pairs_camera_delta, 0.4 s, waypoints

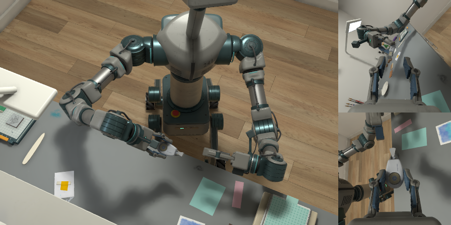R -16 117 1343, 68 36 64, -39 92 -10, 41. L 128 131 1337, -96 -23 18, 16 8 98, 43. Base. Camera 1361, 0 -55 -84

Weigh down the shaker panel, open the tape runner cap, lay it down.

R: position x=-1 y=+0 z=+0 grip=-10 | L: position x=-55 y=+23 z=-8 rotation rx=-6.3 ry=+5.4 rz=+4.4 grip=+1 | base forward=+0 left=+0 turn_left=+0.0
